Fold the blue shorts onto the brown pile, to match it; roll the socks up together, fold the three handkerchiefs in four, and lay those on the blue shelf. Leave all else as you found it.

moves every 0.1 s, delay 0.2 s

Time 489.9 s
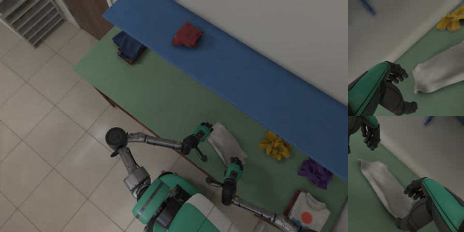C574 R573782262513596524547473584062t515508624i521585625m504585625r487585622l472588609e622707189 L542781307518597516431524432061t515491625i521415625m504415625r487415622l473413609e431732291

R517497515498485503500e506497473 L502498498497490499500e512498506
R516498515497485503500 L503499497497490499500
R515498516497485503500 L503499497497490500500
R515499516498484503500 L503500496497490500500
R514499516498485503500 L504500495497490500500
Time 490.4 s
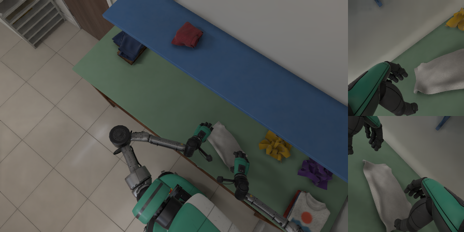C574 R581781269504598521528478594067t515506624i521588625m504588625r487588622l472590609e625706177 L543781306516598515442522421066t515494625i521413625m504412625r487412622l472413609e436731294

R514499515498485503500e501501496 L504500495497489500500
R512499516498485502500e501504501 L504499495497488500500
R512501517497485502500e499502507 L505500494498487499500e523499508
R510501519497485502500e497501513 L507501492498487499500e524498509
R508501521498485502500e499509515 L508501491498487499500e527499508
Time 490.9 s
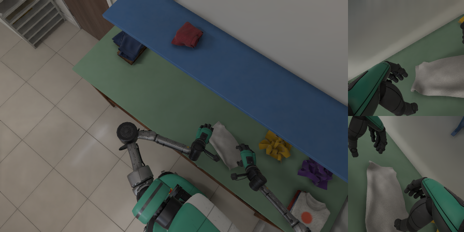C574 R587781277494598517502484599067t515506624i521588625m504588625r487588622l472590609e626706174 L545781303514598512459517411066t515494625i521413625m504412625r487412622l473413609e444731298

R506502522498485501500 L508503490497487499500e528502507
R505502522498484501500 L510502489497486498500
R503504520498484502500 L510503488497486499500
R501504519498484502500 L511503489498487499500
R500503517498485501500 L511504488498487499500
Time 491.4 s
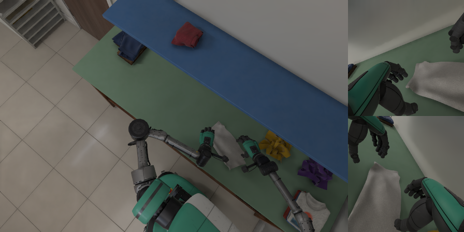C574 R591782288487599508473489596067t515506624i521588625m504588625r487588622l472590609e626716184 L549782298514598511484513402066t515494625i521413625m504412625r487412622l473413609e461732302

R498503515497486501500 L511504488497486498500
R497504513497486501500 L512504488497485498500e533505499
R496505513497487500500 L513505488497485498500e533500498
R496506513497487499500 L513505487498485498500e533495497
R495506512497488499500 L513506487497485498500e531494496
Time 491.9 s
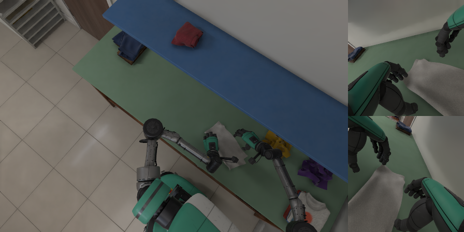C574 R591784296483599499450492586067t515506624i521588625m504588625r487588622l472590609e622727196 L555784292515598510510509401066t515494625i521413625m504412625r487412622l473413609e477735302

R494508510497488500500 L513508487497485498500e530495495
R494510508497488500500 L513510489498486498500e528495494
R495513505498491500500 L511513491498490499500e523494494
R496516504499496499500 L509516493499495499500e517493495
R498516502 L506515495e512495496
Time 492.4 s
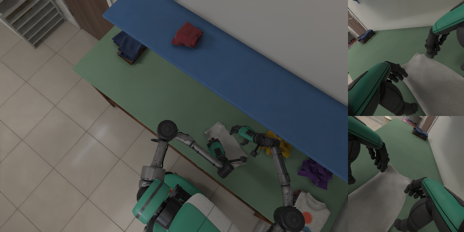C574 R589788301484598491433496574067t515506624i521588625m504588625r487588622l472590609e615731207 L561788286516598510533504406066t515494625i521413625m504412625r487412622l473413609e490733300

R498513501 L503513496e508497497
R500508500 L501507498
R499503500500500500500
L500500500
hold
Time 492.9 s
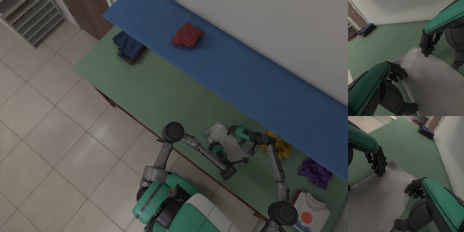C574 R587795302485598489431498572067t515506624i521588625m504588625r487588622l472590609e612735210 L564795284516598510538503407066t515494625i521413625m504412625r487412622l473413609e496730298

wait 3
R500499500
hold
hold
R499500499500501500500 L500501500
R499502499 L500502500
R499503499501502501500 L500503499499500501500
R499504500 L499503499
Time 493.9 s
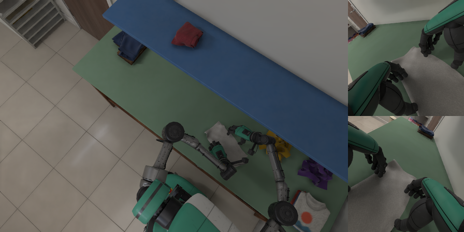C574 R587795302485598489431498573067t515506624i521588625m504588625r487588622l472590609e613735210 L564795284516598510538503407066t515494625i521413625m504412625r487412622l473413609e496731298

R499504500500502500500 L499503499
R499504500500502500500
R499502499 L500501500
hold
hold
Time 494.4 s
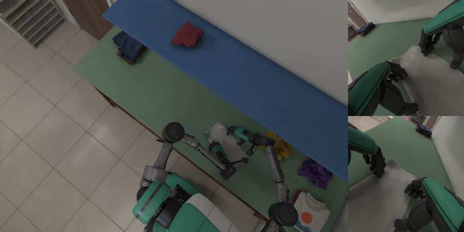C574 R587797302484598491434497575067t515506624i521588625m504588625r487588622l472590609e613736209 L564796283515598509538503407066t515494625i521413625m504412625r487412622l473413609e496732298

hold
L500501500
R499501500 L500502500
R499503500 L500502500
R499503499 L500502500
R499503499 L500503500
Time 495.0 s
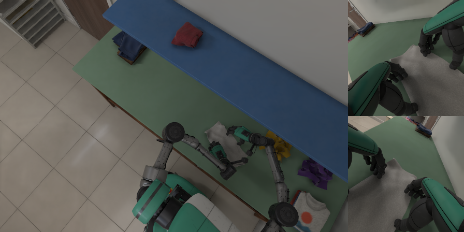C574 R587797302484598491434497575067t515506624i521588625m504588625r487588622l472590609e613736209 L564797284515598509537503407066t515494625i521413625m504412625r487412622l473413609e496732298

R500503499 L500503500
L500503500
R500503499 L500503500
hold
hold
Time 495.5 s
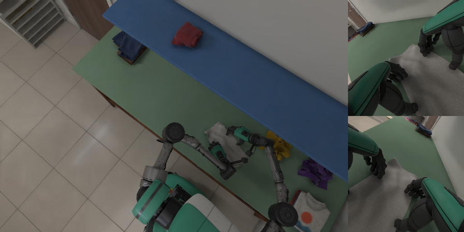C574 R586798302484598491434496575067t515506624i521588625m504588625r487588622l472590609e613737208 L564798284515598509538503407066t515494625i521413625m504412625r487412622l473413609e496732298

L501503500
R499504499
Rt500500501 Lt499500500
Rm500500501
hold
Rt501500500 Lt499501500
R500504499 Lm500501501
Rt501502499i500494500m500495500r500495500l500496500 Lt500495500i500506500m500505501r500504500l500505500
Rt500503500
Rt500505500i500495500r500495500l500496500 L500502500i500506500m500505500r500504500l500505500
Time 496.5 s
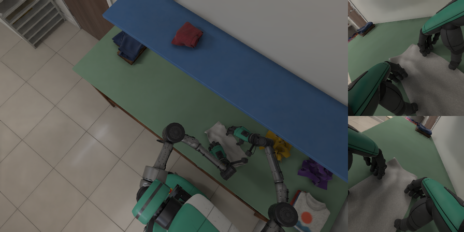C574 R586798302484598491434496575067t515506625i521588625m504587625r487588622l472590609e613737208 L564798284515598509538503407066t515494625i521413625m504412625r487412622l473413609e497733298

R500503499t500506500i500495500m500495500r500495500l500496500 Lt500496500i500505500r500505500l500505500
Rt500505500i500495500r500495500l500495500 L500503500t500496500i500505500m500505500r500505500l500505500
Rt500505500i500495500m501500500r500495500l500496500 Li500505500m500501500r500505500l500505500
Rt500505500i500495500r500495500l500496500 Lt500495500i500505500r500505500l500505500
Ri500495500r500495500l500496500 Li500505500r500505500l500505500
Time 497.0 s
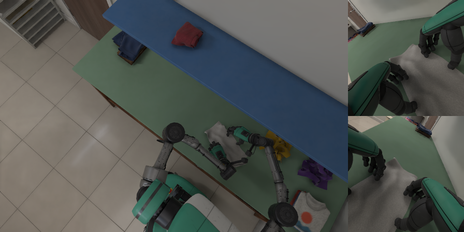C574 R586798302484598491434496575059t515509624i521579625m504586625r487580622l472582609e613737208 L564798284515598510538503407058t515490625i521422625m504413625r487419622l473422609e496733298

R500504499t500505500i500495500r500495500l500496500 Lt499495500i500505500m500500501r500506500l500505500
Rt500505500i500495500r500495500l500496500 Li500504500r500506500l500505500
Rt500506500i500496500m500500501r500494500l500496500 Lt500495500i500505500r500506500l500505500
Ri500496500r500494500l500495500 Lt500495500i500504500r500506500l500505500
Rt500506500i500496500r500494500l500495500 Lt500494500i500504500r500506500l500505500
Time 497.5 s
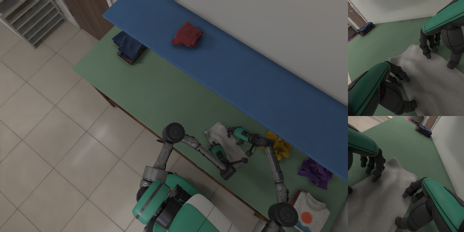C574 R586798302484598491434496575054t515511624i521571625m504588625r487573622l472576609e614737208 L564798283515598509537503407051t515487625i521429625m504412625r488427622l472429609e496733298

R499503500t500506500i500496500r500494500l500495500 Li500505500r500506500l500505500
Ri500495500r500494500l500495500 Lt500494500r500506500l500505500
R499504500t500506500i500495500r500494500l500495500 Lt500493500i500505500r500506500l500505500
Rt500506500i500495500r500494500l500494500 Li500505500r500506500l500505500
Rt500506500i500495500r500494500l500494500 L500503501t500492499i500505500r500506499l500505500
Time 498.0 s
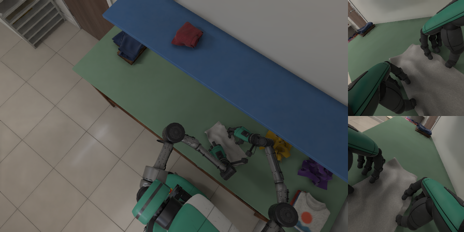C574 R586798302484598491434496575045t515516625i521565625m504587625r487563622l472568609e614737208 L564798283515598509538503407045t515484625i521436625m504412625r488437622l472437609e496733298

Rt500507500i500495500r500494500l500494500 Lt500492499i500505500r500506499l500506500
Rt500507500i500495500r500494499l501494500 Lt499492500i500505500r500506500l501506500
R500503499t500507500i500495500m500501500r500493499l501494500 Li500505500l501506500
R501504499t500507500i500495500r501493499l500494500 Lt500494500i500506500m500499500r500505500l500505500
Rt500508500i500494500r500495500l500494500 Lt500492500i500506500r500506500
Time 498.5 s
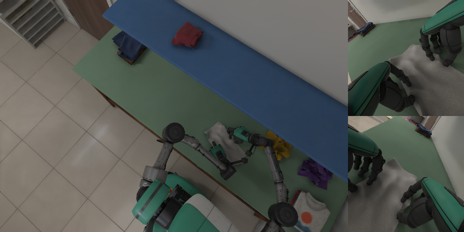C574 R586798302484598492434496575035t515522625i521557625m504586626r487557622l472559609e613737208 L564798284515598510538503407033t515476625i521443626m504413625r487446622l472446609e496733298

Rt500509499i500494499r500496500l500494500 Lt500492499i500506499
Rt500505499i500495499r500499500l500497500 Lt500495499i500503499m500501500r500495500l500496500
Rt501521494i499491496m500494499r500514500l500514500 Lt501480494i499509497m500507500r500485500l501485500
R499503501t503535487i498485493m500489499 Lt503466486i498516493m500511499r500486500
Rt505541479i498481489m500486498 Lt505460479i497520489m500514498r500492500
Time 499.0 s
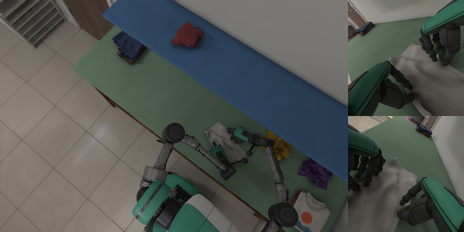C574 R587798302484598491434496575027t516527625i521549625m504588625r487549622l472550610e613737208 L564798283515598509537503407023t515470625i521453625m504412625r487449622l472448609e496733298

R500503499t505532482i497481490r500504500l501503499 Lt506462480m500513498r500498500l500498500
Rt507526485i496480489m500491498r500500501l500499499 Li497523488m500510499r500501500l500501500
Rt507516491m500496500r500498501l500497500 Lt508467482r500502500l500503500
R500503499t508516492m500497500r500497500l500497500 L500503500t510478488m500504500r500504500l500504500
R500500500500500500500t508514493m500498500r500497500l500497500 L500500500500500500500t508486493i498513492
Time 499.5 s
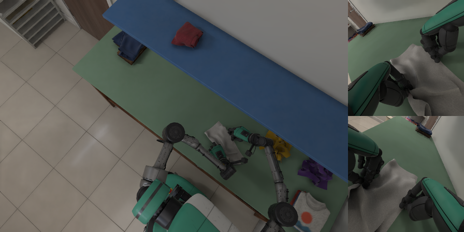C574 R586798302484598491434496575000t511557614i520540622m504573623r487561621l472563609e613737208 L564798284515598509537503407000t511443615i520460622m505427623r487439621l473437609e496733298

Rt508514492m500497500r500497500l500497500 Lr500504500l500502500
Rt508515492r500497500 Lt509485492m500503499l500502500
Ri499490494m500498500r500497500 Lr500502500
Rt508514492l500499500
Rt507513493i499490493r500498500l500499500 Lt509485491m500503499l500501500
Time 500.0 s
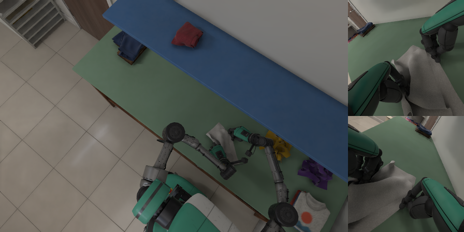C574 R586798302484598492434496575000t511559614i520540621m504569623r487558622l472559609e614737208 L564798284515598509537503407000t510441615i520461621m504429624r487443621l472441610e496733298

Rt506507498i501493495m500501500l500499500 Lr500501500
Rt505499503i501498498m500503501
Rt505492506i503502500m500505501
Rt505486508i504506501m500506501
Rt502483508i502508502m500506501l500499500
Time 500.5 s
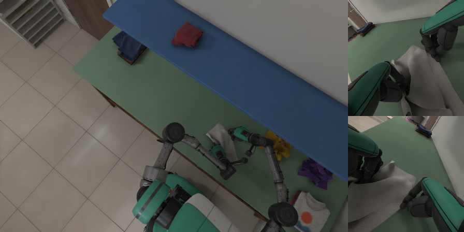C574 R586798302484598492434496575000t509560616i519540620m504571624r487556622l472558609e614737208 L564798284515598509537503407000t510440615i520461621m504429624r487444622l472443610e496733298

Rt501487506
hold
Rt504508496i499493498m500497499
Rt506527485i497484493m500491498r500498500
R500498500t506525485i496486494r500499500l500501500 L500500500
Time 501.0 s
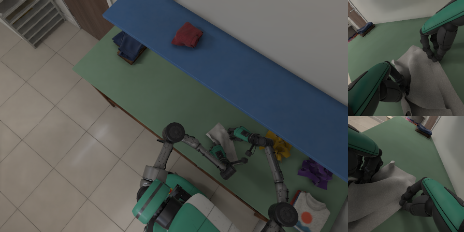C574 R586798302484598492434496575004t511544625i523548622m504578625r487556622l472557609e614737208 L564798284515598509537503407000t510440615i520461621m504429624r487445621l472443610e496733298

R500492500t503499498i500502501m500499500r500509501l499510502 L500498500
R500488500t503472507i502528505m500509502r500522501l501516502 L500496500500501499500
R500489500501502499500t501458507i502537504m500512502r500525499l501524500 L499495500501503496500t508486491i498513492
R500493500501503499500t502463506i501534503m500509501 L498496499502504494500t507492496i499509495m500501500
R500496500501504499500t503476501i499518500r501508499l500511498 L497497498502505492500t506499501i499504498m500498501
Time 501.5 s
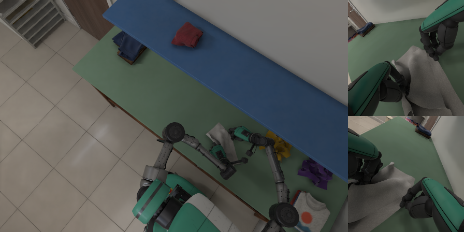C574 R586795302484598491434496575007t511545621i522556624m504576625r487570623l472570611e614735208 L564797284516598509537503407000t510441615i520461621m504429624r487445621l472443610e495732298

R499497499501504498500 L496497498502506492500t506503503i500502499m500497501
R499498499501504498500 L496497498503506492500t506501502r500501500
R500498499501504498500r500501500 L496498498503505492500
R500499499501504498500 L497499499502505493500
R499499500501505498500 L498499499502505494500l500501500
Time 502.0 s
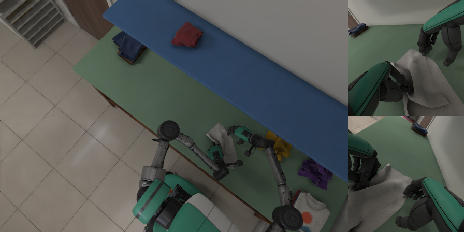C574 R586793302487599494438496579055t515512624i522582625m504582625r488582622l472584609e616733206 L563796283529595511529502404000t511444618i521459622m504427624r487445621l472443610e490731300

R499500499501507497500 L499499499501503495500
R499500499501508496500 L499500499501502496500
R499499498501509496500e503485495 L499500500501502497500
R498500498501509496500 L499500500501502497500
R498500498502509496500 L500500500501502497500
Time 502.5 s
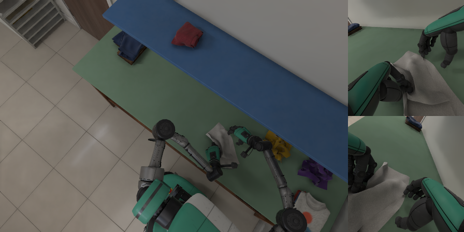C574 R586793302491600497447498585056t515511624i521582625m504582625r488583622l472585609e618729203 L563795283539591511522503403000t511444618i521459622m504426624r487446621l472444610e484732301

R498501498501508496500 L499500499501502497500
R499500498501508497500e498482500 L499500500501502497500
R499501498501507497500 Le497497501
R499501499501505498500 L500500500500501499500
R499500499 L500499499500501499500
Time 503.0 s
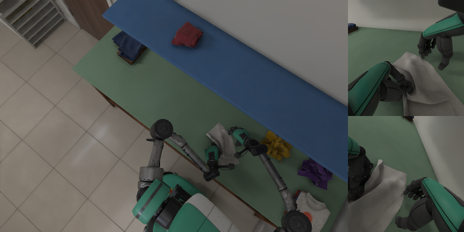C574 R586793301497600500461499592056t515511624i521582625m504582625r488583622l472585609e618721202 L563795283544589512519503402000t511444618i521459622m504426624r487446621l472444609e482732302

R500500499500501499500
L500500500
hold
hold
hold
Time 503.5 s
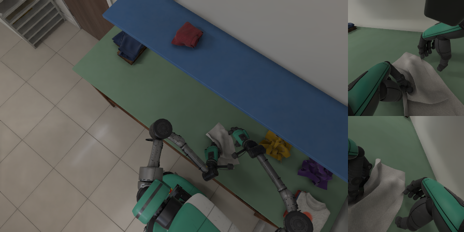C574 R585794301500600501466499594056t515511624i521582625m504582625r488583622l472585609e617717202 L563795283546588511518503402000t511444618i521459622m504426624r487446621l472444609e481731302

R500493500t500501500i500499500r500497500l500498500 L500492500t506501500i499502499r500499500l500499500
R500487500500501500500t500508500i499496500m500498500 L500484500500501500500t505514504i500491503m500498500r500490501l499491501
R501483498501504500500t500502500i500498500r500498500 L499479501502503502500t503531507i501472505m500495501r500484501l499484501
R501484495502507500500t500507499i500496500m500498500 L498480502503507504500t502538507i501462504m500495501r500481500l499481500
R504485489504510501500t500498500i500499500 L496483505504510506500t504533504i500469502l501484499e489483500
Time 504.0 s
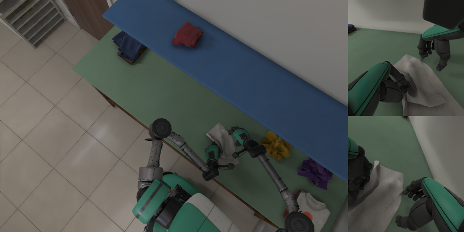C574 R586790301500600501467499594051t515515625i521580625m504581625r488581622l472583609e617716202 L563791283546588511517503401000t511448619i521457623m504425625r487440622l472439610e481730302

R506488483504511501500 L493486508505512507500i499485499m500498500r500489499l501489499
R508490477504512501500i500501500e508482475 L490488511506513507500
R507491473504513501500e512493472 L488490514506513507500
R506493470505513501500e515501468 L487492516505513507500r500499500
R504494471505513501500e515504467 L486493516505513508500
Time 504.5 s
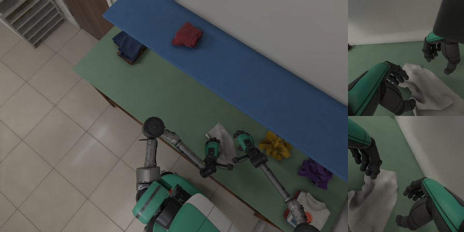C574 R589784292500600508487492599051t515514624i521579625m504580625r488581622l472583609e620706190 L558784288536592511494514401050t515485624i521421626m504420625r487420621l472418610e470722302

R501496473504513500500e512507473 L486495516506513508500
R498496475504513500500e509508478 L487496515506513507500
R493498479505513501500e507508484 L488499514506513506500
R490499482505513501500 L489499512507513504500
R487500483505513501500 L490499511507514502500
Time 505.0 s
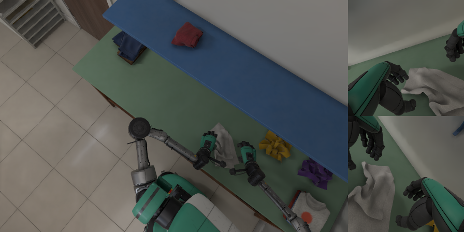C574 R589781279502599517508483598051t515514624i521579625m504580625r488581622l472583609e626709178 L552781296527595513472521406051t515486624i521420626m504420625r487420621l472418610e458719301

R486501483505513501500 L491500510507514502500
R485501482505513501500 L491500511507514502500
R485501482505512501500 L491500510508514501500
R484501481506512501500e499507509 L491501510508514501500
R483501481506512501500e498506513 L492501510507514502500
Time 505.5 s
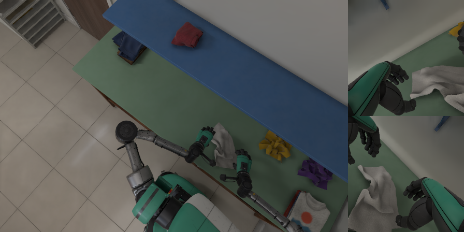C574 R582782270505596526533474591051t515514625i521579625m504580625r488581622l472583609e628715176 L547781302527594519447531421051t515486624i521420626m504420625r487420621l472418610e440722296

R483502482505511501500e497506516 L493502510506513502500
R485501485504510501500e496507517 L494501509506511501500
R489502489502508501500e496505516 L495502506504508500500e485508491
R492502493501505500500e497503513 L496501504503506500500
R496503497501503500500e496502510
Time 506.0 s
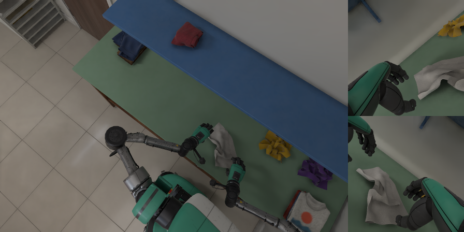C574 R574782262508594533549467581051t515514625i521579625m504580625r488581622l472583609e627718182 L544782307528593524431537437051t515486624i521420626m504420625r487420621l472418610e431725291

R498500499e498501504
hold
hold
hold
hold
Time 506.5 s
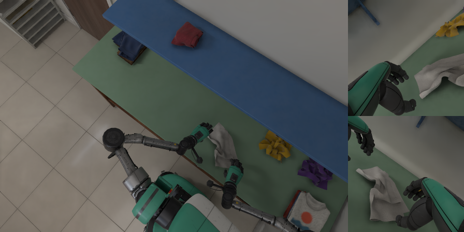C574 R573783261510593534552466578051t515514625i521579625m504580625r488581622l472583609e626719185 L543783308529593524429538441051t515486624i521420626m504420625r487420621l472418610e428726290

B499501498
B496505492
B492511483
B488518474
B484524466
B481530457
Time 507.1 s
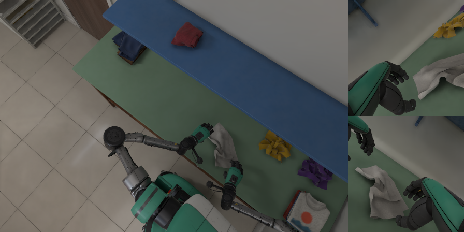C574 R572783259511594534554466577051t515514625i521579625m504580625r488581622l472583609e623719182 L544783306530593523427538443051t515486624i521420626m504420625r487420621l472418610e428727291

B478534450
B475538444
B473542439
B472546434
B471547432
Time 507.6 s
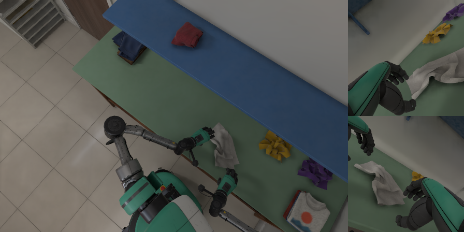C574 R564783248516593532566466567051t515514625i521579625m504580625r488581622l472583609e604719166 L544783300533593518418538456051t515486624i521420626m504420625r487420621l472418610e428726304

B470548430
B470548430
B470547432
B471545435
B473543438
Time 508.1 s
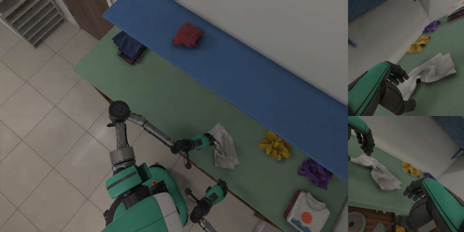C574 R551783236524593527581466548051t515514625i521579625m504580625r488581622l472583609e569719146 L544783291537593509410538477051t515486624i521420626m504420625r487420621l472418610e432726323

B475539443
B477535449
B480530456
B484524464
B488518473
